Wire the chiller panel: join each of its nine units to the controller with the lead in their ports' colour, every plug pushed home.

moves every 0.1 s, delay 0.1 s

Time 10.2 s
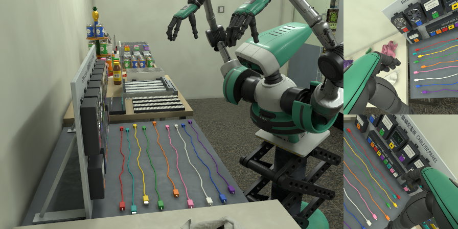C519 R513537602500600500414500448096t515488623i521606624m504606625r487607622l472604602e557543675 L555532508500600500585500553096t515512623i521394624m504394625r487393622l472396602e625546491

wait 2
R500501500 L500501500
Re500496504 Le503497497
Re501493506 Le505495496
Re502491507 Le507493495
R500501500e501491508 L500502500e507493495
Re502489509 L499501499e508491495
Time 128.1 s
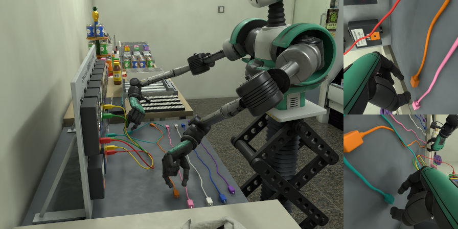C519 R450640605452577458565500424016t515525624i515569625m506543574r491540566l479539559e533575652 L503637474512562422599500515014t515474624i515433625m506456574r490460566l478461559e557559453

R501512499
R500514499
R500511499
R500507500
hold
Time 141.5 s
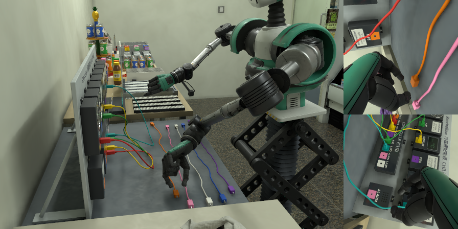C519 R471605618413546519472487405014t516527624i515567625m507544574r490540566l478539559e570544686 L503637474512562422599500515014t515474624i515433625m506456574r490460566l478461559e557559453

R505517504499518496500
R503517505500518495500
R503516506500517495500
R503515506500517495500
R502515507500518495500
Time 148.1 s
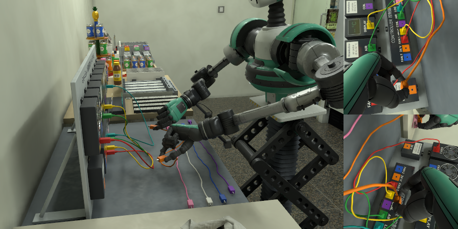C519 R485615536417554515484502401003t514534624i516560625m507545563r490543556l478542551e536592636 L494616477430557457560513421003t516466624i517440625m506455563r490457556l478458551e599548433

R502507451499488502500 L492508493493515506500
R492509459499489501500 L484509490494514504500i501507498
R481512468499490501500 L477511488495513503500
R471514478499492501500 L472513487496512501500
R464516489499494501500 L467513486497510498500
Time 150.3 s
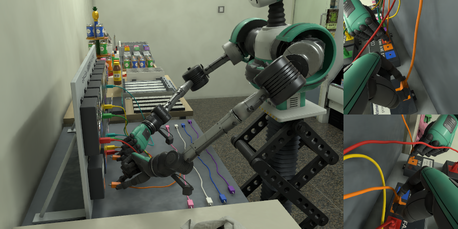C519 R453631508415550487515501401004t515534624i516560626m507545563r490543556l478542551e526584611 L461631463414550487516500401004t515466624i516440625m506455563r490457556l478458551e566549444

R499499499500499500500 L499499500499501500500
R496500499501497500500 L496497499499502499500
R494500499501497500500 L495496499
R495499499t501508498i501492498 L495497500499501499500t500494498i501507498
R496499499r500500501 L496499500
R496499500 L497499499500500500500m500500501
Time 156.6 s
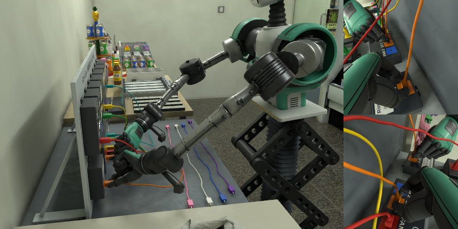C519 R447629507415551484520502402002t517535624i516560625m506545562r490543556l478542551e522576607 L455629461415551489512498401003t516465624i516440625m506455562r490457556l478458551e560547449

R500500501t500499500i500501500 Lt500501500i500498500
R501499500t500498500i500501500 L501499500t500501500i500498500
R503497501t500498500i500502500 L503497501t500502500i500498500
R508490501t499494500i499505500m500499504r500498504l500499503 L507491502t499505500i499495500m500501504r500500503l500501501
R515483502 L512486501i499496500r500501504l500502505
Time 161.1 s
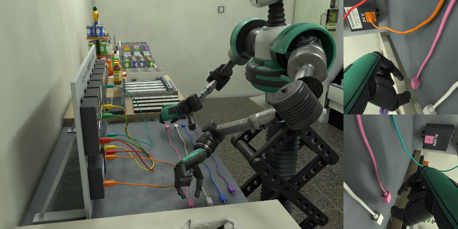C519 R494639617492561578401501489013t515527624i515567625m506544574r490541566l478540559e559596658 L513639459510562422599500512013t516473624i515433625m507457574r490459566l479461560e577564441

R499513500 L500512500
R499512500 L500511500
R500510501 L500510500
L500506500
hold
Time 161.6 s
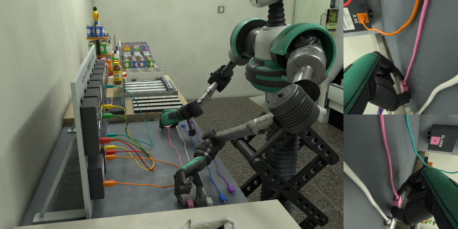C519 R494645617491561578401500488013t514527624i515567625m506544574r490541566l478540559e560597657 L512644459509561422599500511013t515473624i515433625m507457574r490459566l479461560e576566443

hold
R500501500t501501501i501497500 Lt500498500i500502500
Rt501503501i501495500 Lt501496500i501504500
Rt501504500i501494500
Rt501506500i501493500 Lt501496500i501505500
Rt501506500i501493500 Li501506500
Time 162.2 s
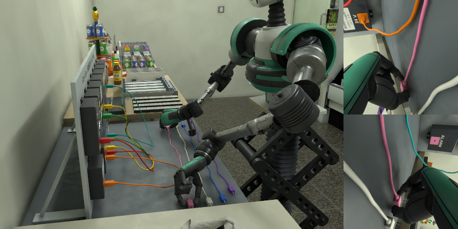C519 R494645617490561578401500488010t514529625i515565626m506544574r490541566l478540559e560597657 L512644459509561422599500511010t515470624i515434626m507457574r490459566l479461560e576567443

Rt501505500i501492499 Lt501497500i501506500
Rt500505500i501490499 Lt500496500i501507499
Rt501502499i501494498 Li501508499
Rt501510497i502487496m500500499r500500499l500500499 Lt500496500i501508499
Rt502517494i503481493m500500497r500500497l500500497 Lt500497499i501508498r500500499l500500499
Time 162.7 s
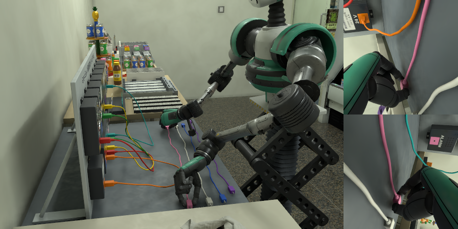C519 R494645617490561578401499488004t515533625i515561627m506544574r490541566l478540559e560597657 L512644459508561421599500511004t515467624i515438626m507457574r490459566l479461560e576567443

Rt502521492i504477491l501500497 Lt501489496i502514495m500500498r500500497l500500498
Rm500500497r500500497 Lt502482493i504521491m500500497l501500497
Ri504476491m500500497r500500497l501501498 Lt502481493i504521492m500500497r500500497
Rm500500497l500500498 Lt502481493i504522491m500500497r500500497l501499497
Rm500500497r500500497l500500498 Lm500500497
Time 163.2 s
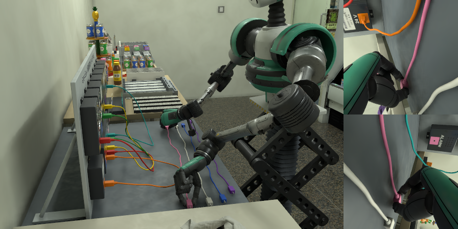C519 R493644617490561579401499488002t515536624i517560627m506544570r490541562l479540555e560597657 L512644459508561421599500511002t515465624i516440626m507457571r490460563l479461557e576567443

Rt503519493i502476490m500500497r500500497l500500498 L501502500m500500497r500500497l500500498
Li504521492m500500497r500500497l500500498
Rt505518494m500500497r500501497l500501498
Lm500500497r499499497l500499498
Rt505519493m500500497r499501498
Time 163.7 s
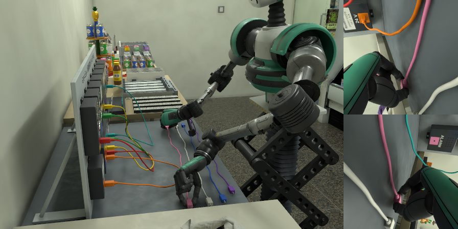C519 R494645617490561578401499488002t514535624i515560626m506544565r491541558l479541552e560597657 L512644459509561421599500511002t515465624i517440626m507456567r491460559l479460553e576567443

R501494500 L502495501m500500497l500499498
R503480500500499499500i504477491m500501498r499501499l500501499e496492507 L504480503500501499500
R499466497500495500500t502517494i503480493 L500466509500504500500t502484495i501518493m500499498r500499499l500499499
R493460492501491500500t501511496i502486495r500502499 L493460520499509501500t503490497i500512496
R486461487502487500500t501510497i502488496 L485462528498513502500t503492498i500510497m500499499r500499499
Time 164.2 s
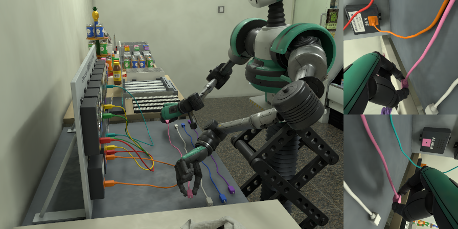C519 R493635616487561578401500483003t516534624i515559626m507545562r490542556l478542551e559594659 L512634462505561421600500507003t515465624i516440626m507456563r490458557l478459551e578564441

R479466484502484501500 L478468533498515502500r500499499e486491504
R477471484502483501500i502489497 L474472536498516501500t501491497
R477473485502483501500t501512496i502488496 L474473537498517501500
R480477488502482500500t501514496i502486495 L476475539498518502500
R484482491502482500500t501516495i502484494 L478480542498518502500t501490497i502511496e482495509
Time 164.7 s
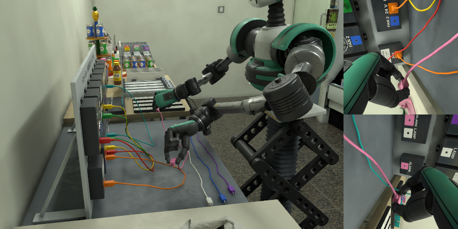C519 R481618608464558573411501455004t516533624i516559626m507545562r490543556l478542551e553589661 L499618480481558421598503478004t516466624i516440626m507455562r490457556l478458551e572559443

R488488494502482501500t501518494i503482493 L482486545499518502500t500491498i501510497e480497512
R490493498501482501500t502520493i504480492 L486494548499519502500e481500513
R493498501501482501500t502522492i504479491 L490501550499519501500e481504515
R496501503501483501500 L491504551499518501500t501490497e480505518
R498505505501483500500 L493506551499518501500t501488496i502512496e480506519
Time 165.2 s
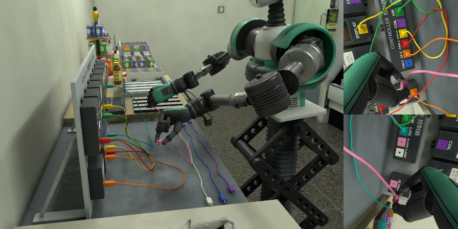C519 R475614605441555559430502429003t515534624i518558626m507545562r490543556l478542551e554579670 L490613506453555431584504447004t516466625i515440626m507455562r490457556l478458551e561559449

R499506506500482500500t503519494i501481493 L494506551499518501500t501489497i502511497e481506520
R499508507500482501500t504517495i501483494 L494507551499518501500t501488496i502513496e482505520
R499507508500482501500t504520493i502481493 L493507551500518501500t501486495i502515495e483504521
R499508508501483500500t504522492i504479491 L493507550500518501500t502484494i503517494e484504521
R499507507501483500500t503520493i504480492 L493507550499518501500t501482494i503519493e485504522
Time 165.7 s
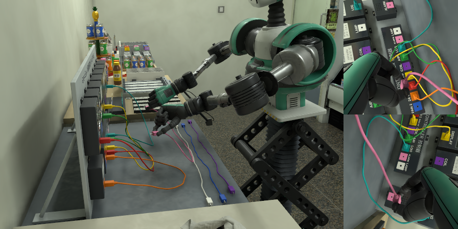C519 R473617608425554538456503410003t515534624i516559626m507545562r490543556l478542551e561566680 L485617534433553448563504422003t516466624i515440626m507455562r490457556l478458551e551562461

R496507507501482501500t503518494i503482493 L492507550499518501500t502480493i504521492e485503523
R492508507500482501500t502515495i501484494 L491507550499518500500e486501524
R485511507500482500500t502514496i500486495 L484509546499518500500e487501524
R474512507500482501500t502512496i501488496 L473511539500517501500e489500524
R467513505499485501500 L466513527500513500500
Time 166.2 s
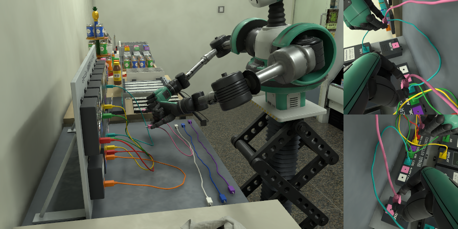C519 R468622611416553513488504401004t516534625i516559626m507545562r490543556l478542551e564558683 L478621561419550471534502406003t515465624i518440626m507455562r490457556l478458551e543563474

R464511503498488501500 L463512513500509500500
R465510502498491501500t501514496i503485495 L463512505500507500500
R463510503499491501500t500512497i502487496 L460512501500506500500
R461512503499491501500t500510497i502488496 L456513499499505500500
R464511503499492501500t500511497 L459512497499504499500t504481493
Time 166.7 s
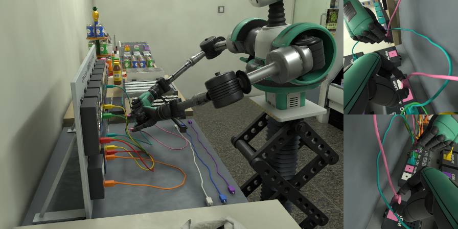C519 R448629612414551494508502400004t515533625i516559626m507545562r490543556l478542551e550559676 L458628568415550483520500402003t515465624i518440626m507455562r490457556l478458551e539565484

R472509502499494501500 L468509497500503499500e496503518
R483504501499496500500 L481505498e498502511
R494501500500499500500 L493502498
Lt504484494i500517493
Lt504490497i499511496
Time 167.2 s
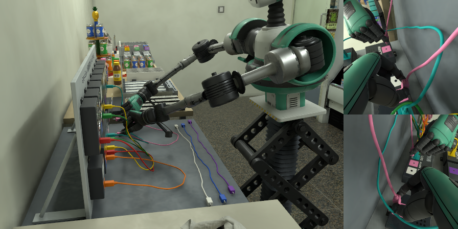C519 R438632613415551487516501401004t515533625i516559626m507545562r490543556l478542551e540562668 L446632567415551486516499401003t516465624i518440626m507455562r490457556l478458551e537566492

Lt503491498i499509497
Lt501490497
R500501500 Lt500490497
hold
hold
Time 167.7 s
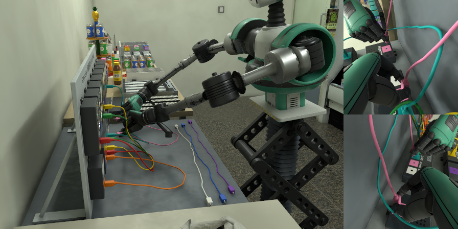C519 R438632613415551487516501401004t515533625i516559626m507545562r490543556l478542551e540562668 L446632567415551486516499401004t518466624i515440626m507455562r490457556l478458551e538567492

R498499499 L496497500500503500500
R496498498 L492495500499506500500t499491497
R494497498500501499500 L490494499499507500500
R494496499 L491494499500507500500
R495497499t501510497i501489496m500500501 L493495498i501508497m500500501
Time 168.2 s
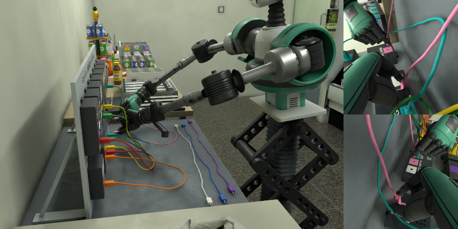C519 R436631612415551488515501401004t515533625i516559626m507545562r490543556l478542551e539562667 L443630567414551492508498400004t517466624i515440626m507455562r490457556l478458551e537565492

R496498499 L495498499t499492498i502510497
R496499499i502489497r500500501 L495499499
R496499499 L496499500t499492498
R496498499 L496498499
R497497500 L496496498500500500500t499490497i501511497
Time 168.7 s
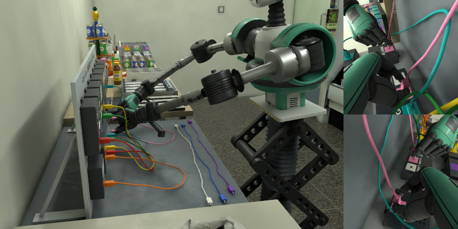C519 R434631612415551488515501401004t515533625i516559626m507545563r490543556l478542551e537561666 L441629567414551494506499400004t517467624i516441626m507455563r490457556l478458551e537565493

R497497500 L496497497t500488496i502513496
R497497500 L497497498t500486496i502514495
Rt501511497l500500501 Lt500488497i502513496
Rt501513496i502487495 Lt500490497i501511496m500500499
Rt501514496i502485495r500500499 Lt501488496i502512496
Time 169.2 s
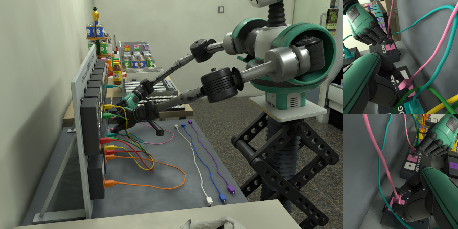C519 R433630612415551488515501401004t515533625i516559626m507545563r490543557l478542551e537561665 L439628566414551495506499400004t515467625i516441626m507455563r490457556l478458551e536564494

Rt501516495i502483494l501500500 Lt501486496i502514495
Rt501518494i502482493 Lt501484495i502515494
Ri503481493 Li502516494
Rt502519493i504480492m500500499 Lt502482494i503518493
Lt502484495i503515495
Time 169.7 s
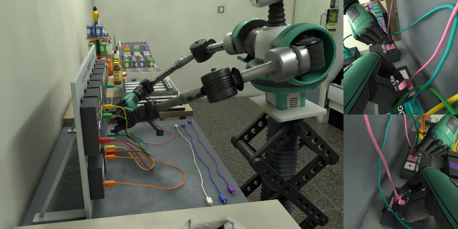C519 R433630612415551487515501401004t515533625i516558626m507545563r490543556l478542551e537561665 L439628566414551494506499400004t515467624i516441626m507455562r490457556l478458551e536564494

Lt501488496i502512496
Lt501492498i501508498
Li500509497m500500501
hold
L499500500r500500501
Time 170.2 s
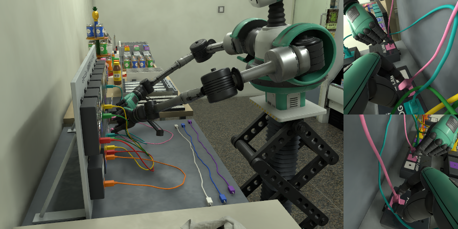C519 R433629612415551488515501401003t515534624i519558626m507545562r490543556l478542551e537561665 L439628566414551494506499400004t515467625i516441626m507455563r490457556l478458551e536564494

hold
R499500500
hold
hold
hold
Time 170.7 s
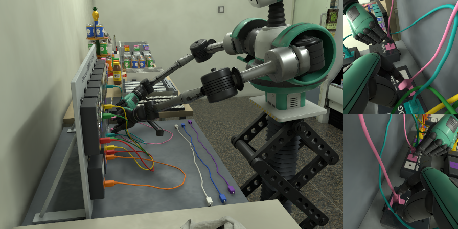C519 R433629612415551488515501401003t515534624i519558626m507545562r490543556l478542551e537561665 L439628566414551494506499400004t516467625i516441626m507455563r490457557l478458551e536564494

hold
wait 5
L501500500
L503500501
L504500501
L505500501
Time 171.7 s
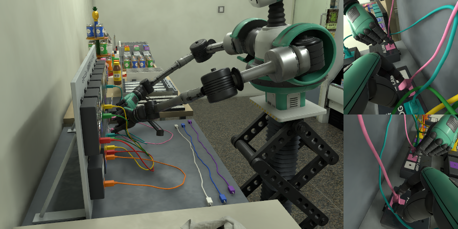C519 R433630612415551488515501401003t515534624i519558626m507545562r490543556l478542551e537561665 L440628566414551494506499400004t516468625i516441626m507455563r490457557l478458551e536564493

hold
hold
hold
L500501501500499497500t500491497i501507498l500500501
L500502501500498494500m500500501
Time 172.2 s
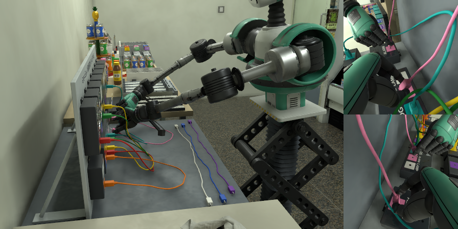C519 R433630612415551488515501401003t515534624i519558626m507545562r490543556l478542551e537561665 L441628566414551494506499400004t516468625i516441626m507455563r490457557l478458551e536564493

L500502501501497493500
L500503501501497494500t500492498m499500502r500500501
L500503500501497494500t500493498
L501503501501497493500l501501501
L500503500501497493500t501493498i501507498
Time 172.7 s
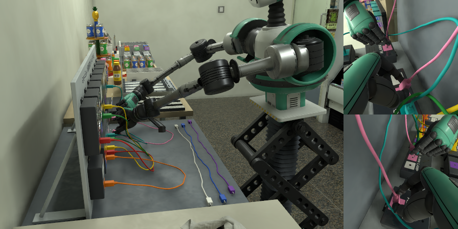C519 R433630612415551488515501401003t515534624i519558626m507545562r490543556l478542551e537561665 L441630567420560491510499401004t515467624i516441626m506455565r490457558l478458552e534557497

L500503500501497494500
L500501500500498496500
hold
hold
hold
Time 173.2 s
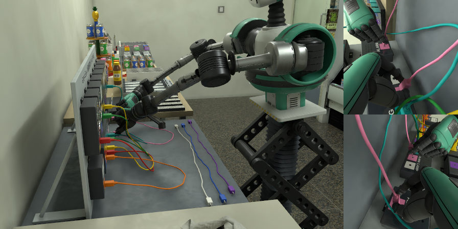C519 R433630612415551488515501401003t515534624i519558626m507545562r490543556l478542551e537561665 L441631567426567489514499401004t515467624i516441626m506455565r490457558l479459553e533553502

L498499500
L496498499501500500500
L495498499
L496499499
L497497499
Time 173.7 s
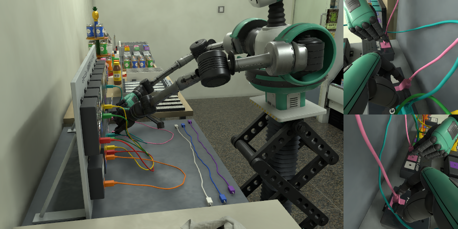C519 R433630612415551488515501401003t515534624i519558626m507545562r490543556l478542551e537561665 L440631567426567489514500401004t515467624i516441626m506455565r490457558l479459553e533553503

L498495499
L498494499
L497494498
Lm500500501r500501501
hold
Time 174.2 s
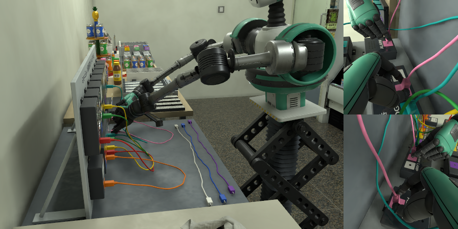C519 R433629612415551488515501401003t515534624i519558626m507545562r490543556l478542551e537561665 L439628566426567489514500401004t516467624i516441626m506455565r490458558l479459553e533551503

Li501508498
Li501507498
hold
Li501508497
Li501507498
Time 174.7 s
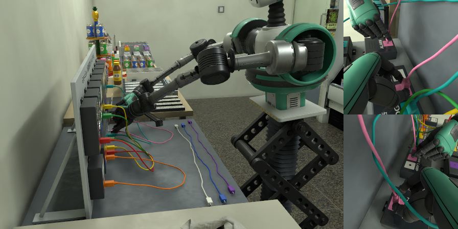C519 R433630612415551488515501401003t515534624i519558626m507545562r490543556l478542551e537561665 L439628566426567489514500401004t516467624i516440626m506455566r490458559l479459553e533551503

R499499499t502518494i500481492 L499500499t499493498i501508498
L497500499
R498498498t502517495i500482493 L496499499t500491498i502510497m500500499r500499499
R496498498 L495499498t500490497i502511496m500500498r500499498l500499499
R494499498501500500500 L494499498t500488497i502512496
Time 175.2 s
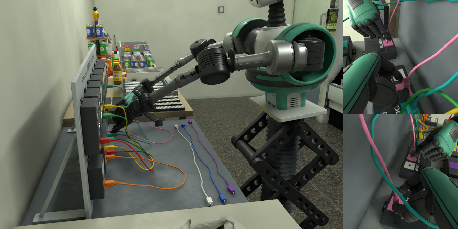C519 R433629612415551488515501401004t515533624i518558626m507545562r490543556l478542551e537561665 L438628566426567489514500401004t516467624i516441626m506455565r490458558l479459553e533551504

R493500499 L493500497t500486496i502513496m500500498l500499499
R493500499t501517495i501483494 L493500497t499485495i502514495r499499499
Rt500517495 Lt499485495i502515494l500500499
hold
Lr500500499
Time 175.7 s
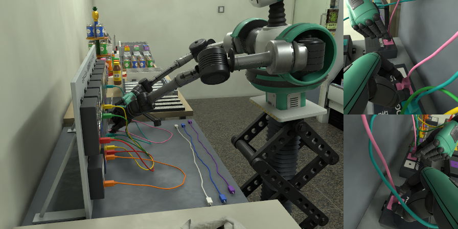C519 R431629611415552488515501401004t516533625i518559626m507545562r490543556l478542551e535561664 L437628566427567490514500401003t516466624i516441626m506455563r490457557l478458551e533551505

Li502515495
R495500499t500518493i501481492
R493500499t499519493i501480492
hold
R493500500 L496501498
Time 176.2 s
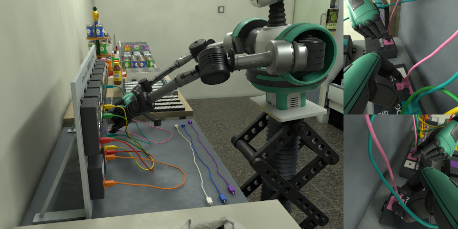C519 R431629611415552488515501401004t516533624i516558626m507545562r490543556l478542551e535561663 L437628566427567490514500401003t516466624i516441626m506455563r490457556l478459551e533551505

hold
L496501498499500500500
hold
hold
R496500500t498512497i502488496 L497500499t500491497i502510497
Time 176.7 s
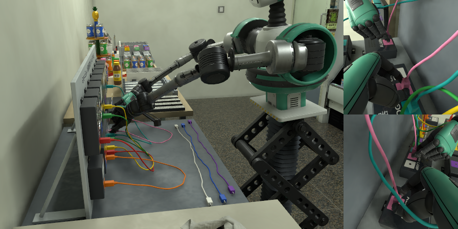C519 R431629611415552488515501401003t516533624i516558626m507545562r490543556l478542551e535561663 L437628566427567489514499401003t516466624i516441626m506455563r490457556l478459551e533551506

R497501501t500502500i501498500 L499500499t500499500i500502500
R498501501t500499500i500501500 Lt500501500i500499500
R500501501t501499500i500501500 L500501500t500501500i500499500
R505501501t500498499i499501499 L506501501t500502500i500499500
R511501502t500498499i499502499 L513501502t500503500i500498500
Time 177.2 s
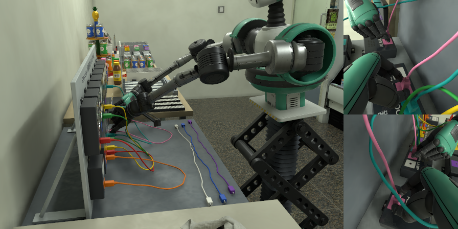C519 R431629611415551488515501401007t515531625i516560626m507545562r490543556l478542551e535561664 L437628566427567489514499401006t516468624i516438626m506455563r490457556l478459551e533551505

R515501503t500494499i499508499m500499503r500498502l500499502 L518500503t500505500i499494499m500500502r500501502l500501502e501503481
R516501502t500496500m500500504r500497504l500498503 L518500503t499503500m500503504r500503504l500501503e502504481
R510501501t500498500i500504500m500499508r500498507l501497504 L512501502i499497499m500501507r500502506l501503504e501502490
Rm500499504l501499505 L504500501m500500504r500500504l501501505
Rm500500502r500500504l500500503 Li500501500m500500503r500500503
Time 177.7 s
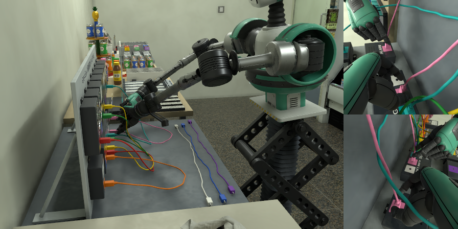C519 R437630612415551488515502401015t515526624i515568625m507544568r490540561l479539555e540560668 L444629567426567489514499401012t515472624i515433625m506457568r490459561l478461555e533551498

Ri500499500m500500502l500500503 Lm500500502r500500502l501500503
Rt500502500i500497500m499500505r500500503l500500502 Lt500497500i500502500m500500505r500501504l501500503
Rt500504500i500495500 L500500500t500495500i500505500
R500500499i500495500m500500503 L499502500t500495500m500499503
Rt499503501i500494500 Lt500495500i500505500
